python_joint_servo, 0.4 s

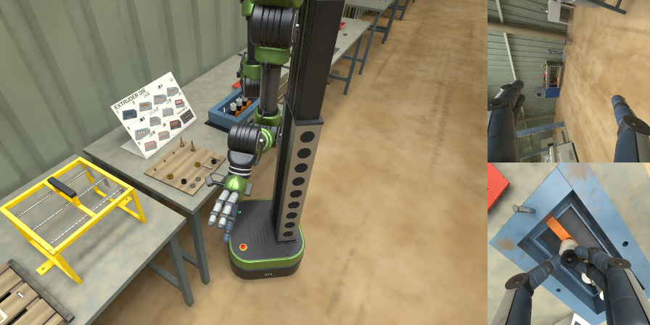R joints 93 -29 120 14 -54 156, 88 -480 971, -2 1 -100, -28 96 1, 16, tips 0 -17 145, 12 17 146, -12 14 146. L joints 68 -5 135 0 -100 0, 260 664 1246, 36 87 -34, -13 -32 -94, 126, tips 0 75 145, 12 -74 147, -12 -74 147. Torso joints 833. Base. Camera 252 1067 1846, -8 -73 -68, -100 10 1
right.servo_j([1.616, -0.506, 2.088, 0.248, -0.939, 2.723])
right.gripper.move(0.016)
right.move_thumb(0.000, -0.017, 0.145)
right.move_index(0.012, 0.017, 0.146)
right.move_middle(-0.012, 0.014, 0.146)
left.servo_j([1.189, -0.089, 2.357, 0.006, -1.742, -0.004])
left.gripper.move(0.126)
left.move_thumb(0.000, 0.075, 0.145)
left.move_index(0.012, -0.074, 0.147)
left.move_middle(-0.012, -0.074, 0.147)
torso.move(0.833)
base.move(0.000, 0.000, 0.000)

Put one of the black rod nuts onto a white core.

right.servo_j([1.617, -0.504, 2.086, 0.249, -0.938, 2.721])
right.gripper.move(0.024)
right.move_thumb(0.000, -0.022, 0.146)
right.move_index(0.012, 0.021, 0.146)
right.move_middle(-0.012, 0.019, 0.147)
